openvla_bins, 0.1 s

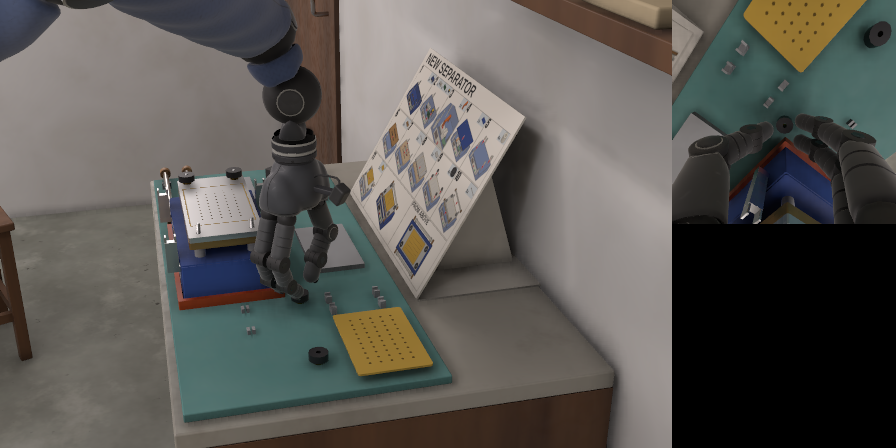R -52 73 1305, 2 91 41, -63 33 -70, 27, tips 0 -26 176, 15 24 178, -15 24 178. Base. Camera 650, -2 -91 -41

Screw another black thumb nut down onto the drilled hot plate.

128 131 130 128 128 128 45 128 128 128 128 128 128 128 128 128 128 128 128
